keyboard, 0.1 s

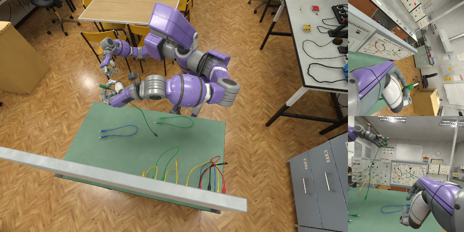R -423 787 753, 37 75 -55, -36 -42 -83, 9, tips 18 30 106, 18 65 108, 6 43 74, -10 40 66. L -288 487 407, -75 7 66, 53 -52 66, 1, tips 17 -34 107, 19 -55 109, 7 -46 62, -11 -44 55. Base. Camera 1018, -4 87 49, 100 4 0

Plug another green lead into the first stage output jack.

R> x1 L> x1
